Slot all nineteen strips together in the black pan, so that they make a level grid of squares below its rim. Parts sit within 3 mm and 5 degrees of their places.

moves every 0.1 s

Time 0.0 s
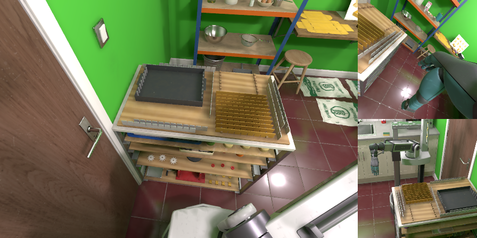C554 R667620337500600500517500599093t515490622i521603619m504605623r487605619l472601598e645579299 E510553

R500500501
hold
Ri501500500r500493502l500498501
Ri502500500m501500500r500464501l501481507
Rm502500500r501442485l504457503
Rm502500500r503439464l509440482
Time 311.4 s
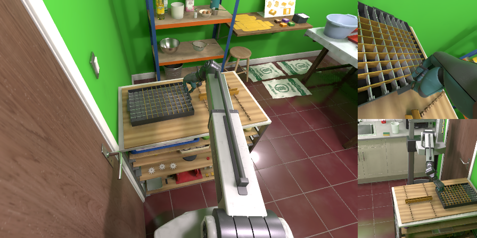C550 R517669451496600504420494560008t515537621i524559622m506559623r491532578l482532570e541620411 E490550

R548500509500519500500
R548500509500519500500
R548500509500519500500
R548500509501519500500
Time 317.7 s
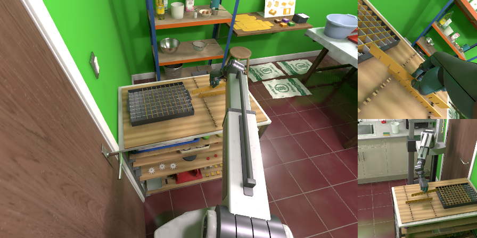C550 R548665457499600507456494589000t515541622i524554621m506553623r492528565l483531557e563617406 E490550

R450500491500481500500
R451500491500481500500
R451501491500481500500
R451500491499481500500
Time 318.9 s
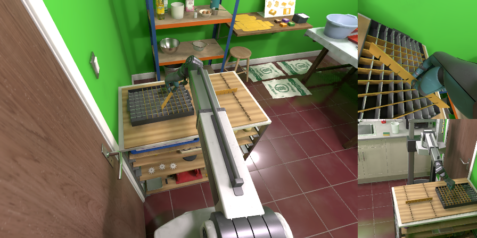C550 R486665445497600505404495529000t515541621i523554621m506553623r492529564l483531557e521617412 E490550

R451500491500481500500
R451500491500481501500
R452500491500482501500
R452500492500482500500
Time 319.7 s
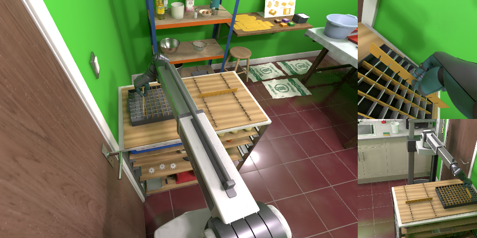C550 R446666436494600504403496476000t515540621i523554620m506553623r492529564l483531557e486617420 E490550

R474508496500490500500
R487512498500495500500
R497509499
hold
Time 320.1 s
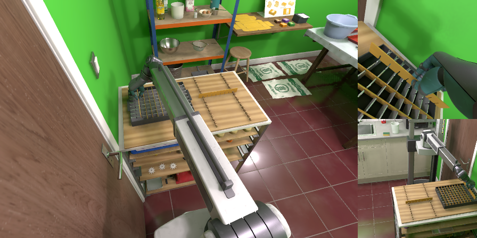C550 R440669435494600504405496469000t515540621i523554620m506553623r492529564l483531557e478620422 E490550

hold
hold
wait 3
R502499500
hold
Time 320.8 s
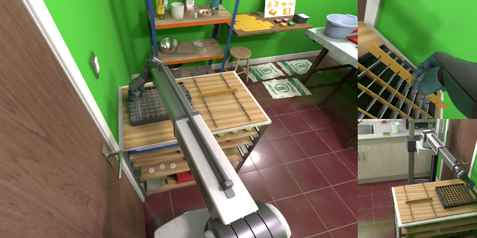C550 R441669435494600504405496469000t515540621i523554620m506553623r492529564l483531557e478620422 E490550

hold
hold
R501501501501499501500
R501503500503498501500
R501505500
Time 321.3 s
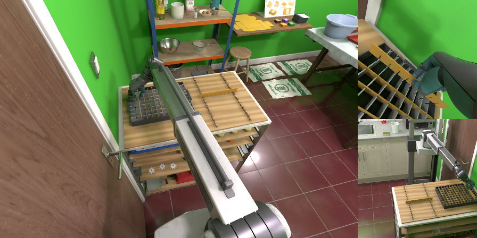C550 R441670435493600506405496468000t515540621i523554620m506553623r492529564l483531557e479621421 E490550

R501505500
R501505501t500513495i499494498
R501505500
R501504499
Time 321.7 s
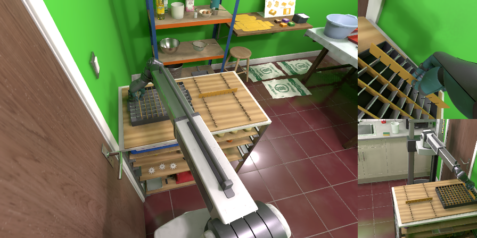C550 R441673435493600507406496468000t515540622i523554621m506553623r492529564l483531557e479623421 E490550

R501503499
R501502499
R501502499
R501502500499500500500
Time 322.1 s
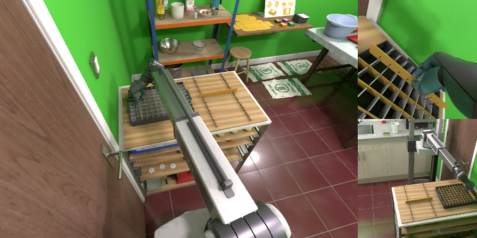C550 R441674435493600507405496468000t515540622i523554621m506553623r492529564l483531557e479624421 E490550

R501502501
R501503501498500500500
R501503501498500500500
R501504502498500499500
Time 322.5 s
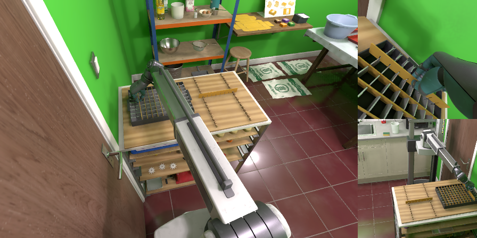C550 R441675435494600504405495468000t515540622i523554621m506553623r492529564l483531557e478626422 E490550

R501505502498500499500
R501503502498500500500
hold
hold
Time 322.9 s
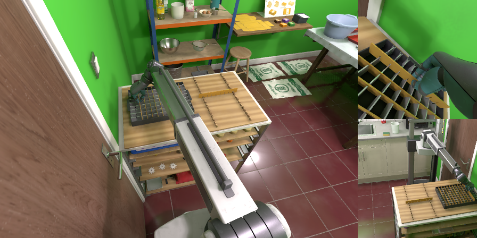C550 R441676435494600502405495468000t515540622i523554621m506553623r492529564l483531557e478627424 E490550

hold
R500501500500501499500
hold
R501502500499501499500
R501504500
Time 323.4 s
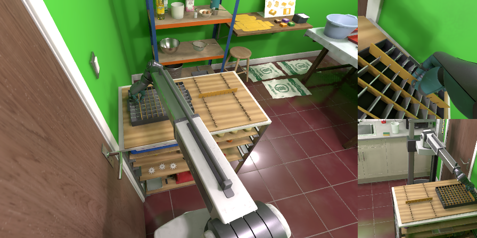C550 R441677435495600501405496469000t515540622i523554621m506553623r492529564l483531557e478627423 E490550

R501506500
R501506500t501510496i499495498m500494497
Rt500503499i500498500m500498499r500500499
R501501501t500499500i500501500m500501500r500500499
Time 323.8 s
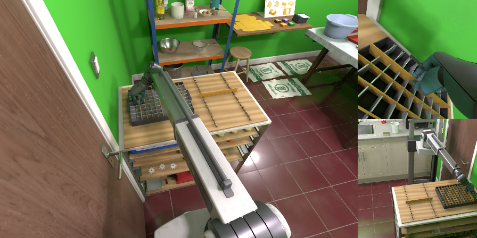C550 R441679435496600501405496469000t515540622i523554621m506553623r492529564l483531557e478629423 E490550

Ri500501500r499500500
Ri500502500m500501500r499500500
Ri500501500r500500499
Rr500500499
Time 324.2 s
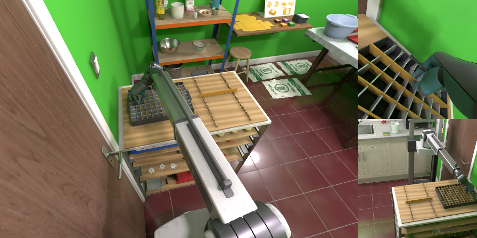C550 R441679435496600501405496469001t515538622i523555621m506554623r492529565l483531557e478629424 E490550

Ri500502500
hold
R501494500t500497500i501504500m500503500
R503483501500501500500i501505500
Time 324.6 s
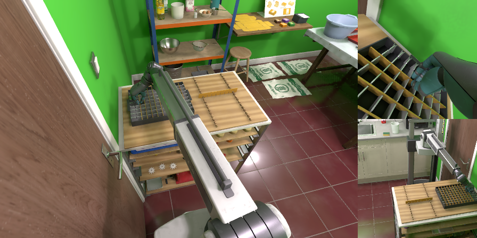C550 R441679435496600501405496469002t515539622i523556621m506555623r492529565l483531557e478628424 E490550

R511476503500504500500t500496500i501505501m500505500r500500503l500500502
R525476506500509500500i500505502m500505500l499500509
R538481509500514500500i500504502r499502509l500500506
R547491511500518500500l499501509
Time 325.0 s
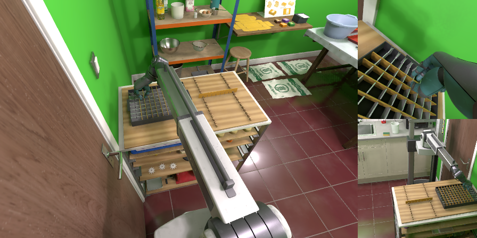C550 R450669438496600502402496481012t515535622i524563623m506561623r492529570l482531563e487620422 E490550

R550498512500519500500r499501505l500501506
R552500513500519499500t500499500i500499500r500501503l500501506
R552500513499519499500i500498500r500501503
R551499513499519499500i500498500
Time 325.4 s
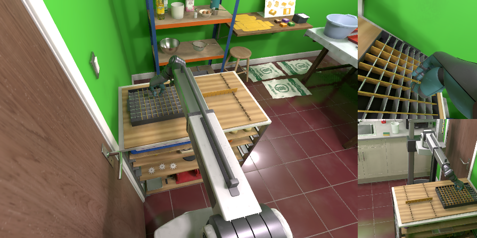C550 R471669443497600502400497509013t515534622i524563623m506561623r492531577l482532569e506620419 E490550

R551500512500519499500i500498500l500501502
R551500512500519499500
R550500512500519499500
R550499513500519499500
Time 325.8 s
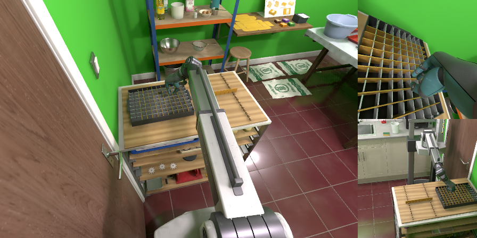C550 R492669448498600502407498536012t515534622i524561623m506561623r492532578l482532570e523620416 E490550

R551500513500519499500
R551500512500519500500
R550500512500519499500
R550500512500519499500
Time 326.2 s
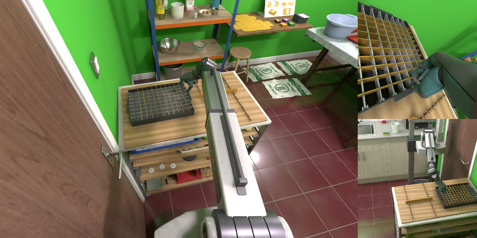C550 R513669454499600502420498560012t515534622i524561623m506561623r492532578l482532570e538620414 E490550

R550500513500519499500
R551500513499519499500
R551500513499519499500
R550500513500519500500
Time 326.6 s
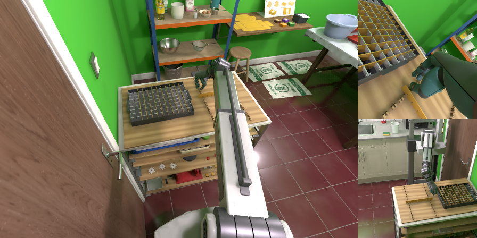C550 R534669459500600501440499580012t515534622i524561623m506561623r492532578l482532570e552619414 E490550

R550500512500519500500
R550500512500519499500
R548502512500519499500
R545506512500518499500
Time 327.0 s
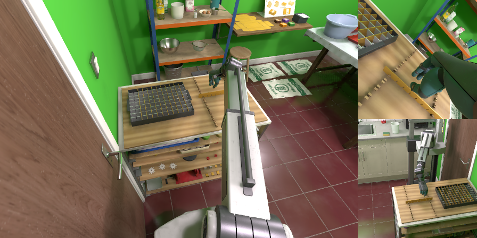C550 R555669464500600500464499593012t515534622i524561623m506561623r492532578l482532570e564620415 E490550

R535512509500513499500
R518518505500507500500
R506516502
R500508501
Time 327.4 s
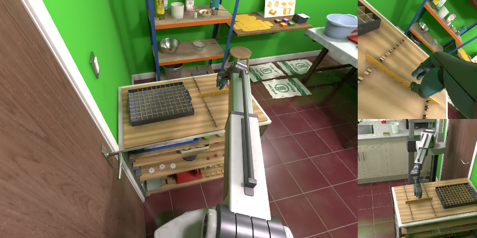C550 R564675467499600500476500597012t515534622i524561623m506561623r492532578l482532570e570625416 E490550

R499502500500500499500
hold
R500500500
R500503500
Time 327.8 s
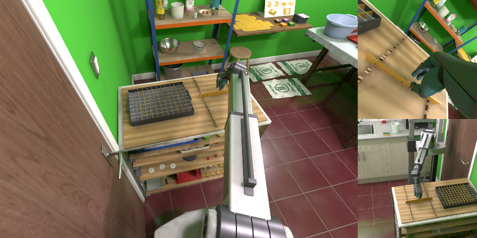C550 R564676467500600500476500597012t515534622i524561623m506561623r492532578l482532570e570625416 E490550

R500509500
R499514500
R499514500
R499512500
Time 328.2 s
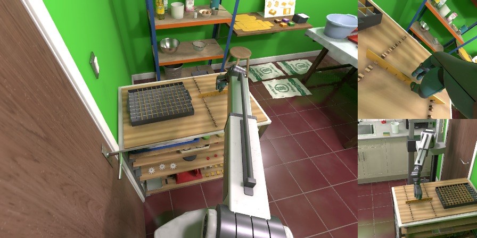C550 R564680466500600500476500597012t515534622i524561623m506561623r492532578l482532570e569629416 E490550

R500510500
R500507500
R500504500
hold
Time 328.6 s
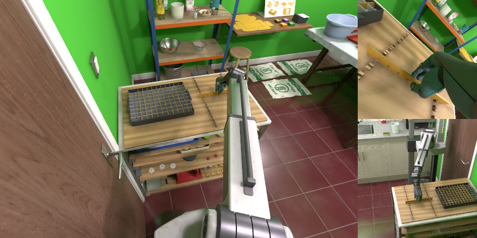C550 R564683466500600500476500597012t515534622i524561623m506561623r492532578l482532570e569632416 E490550

Rt500501501i500498500m500498500
Rt500504500i500495499m500495500
Rt501505500i500495499m500495500
Rt500505500i500495499m500495500
